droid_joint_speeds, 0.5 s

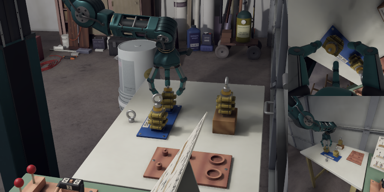R joints -11 29 58 38 -97 76, 495 146 93, 0 0 -100, 44 -90 0, 77, tips 0 -52 152, 38 22 153, -39 22 153. Torso joints 823. Base. Camera 1071 -977 647, -47 78 -42, 87 49 -5

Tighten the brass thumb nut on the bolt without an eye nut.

[0.00, 0.01, -0.02, -0.01, -0.01, -0.03, 0.52, 0.000, 0.006, 0.000, 0.000, 0.000, 0.000, 0.000, 0.000, 0.000, 0.000, 0.000, 0.000, 0.000]
